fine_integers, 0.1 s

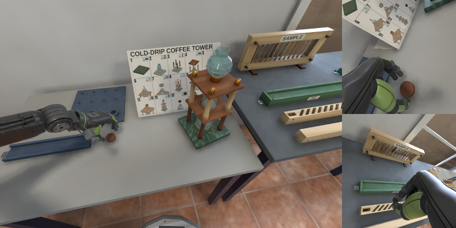R 522 -481 1094, -1 0 -100, 94 -35 -1, 0, tips 14 37 124, 18 48 125, 6 44 68, -10 42 60, -21 40 55. L 460 266 765, 0 0 -100, -87 50 0, 49, tips 15 -15 124, 24 -79 125, 6 -79 125, -10 -40 66, -22 -39 60. Base. Camera 100 1 1303, 66 1 -75, 2 -100 0
52151,-48064,109377,-25733,-17941,143,0,1425,3686,12373,1841,4807,12462,639,4378,6831,-1026,4151,6035,-2118,4000,5475,46037,26572,76508,-15691,27207,-67,4923,1520,-1450,12388,2409,-7880,12488,595,-7867,12511,-978,-3986,6567,-2167,-3895,5971,0,0,0

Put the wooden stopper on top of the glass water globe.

52140,-48051,109390,-25738,-17945,140,0,1433,4019,12272,1814,5000,12458,637,4379,6820,-1042,4177,6019,-2122,3991,5538,45965,26640,76163,-15693,27208,-71,4921,1503,-1440,12385,2410,-7915,12471,594,-7862,12515,-982,-3979,6569,-2147,-3894,5972,1,2,1
